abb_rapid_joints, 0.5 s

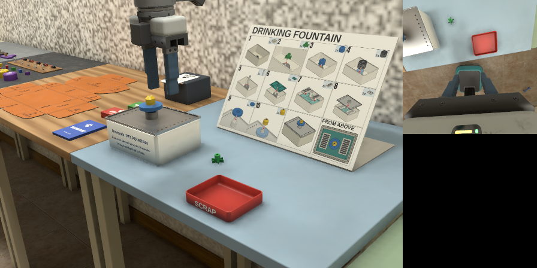R joints 1 13 105 -1 63 -4, 529 -7 237, -1 -1 -100, 7 -100 1, 50. Torso joints 497. Camera 150 -690 444, 52 77 -37, 82 -57 -6
MoveAbsJ [0.6,12.8,104.9,-0.6,62.7,-4.3], vmax, fine, tool0;
g_MoveTo 49.9;
Set_torso [496.6];

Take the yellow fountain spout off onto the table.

MoveAbsJ [-11.8,20.9,94.7,0.3,64.7,4.9], vmax, fine, tool0;
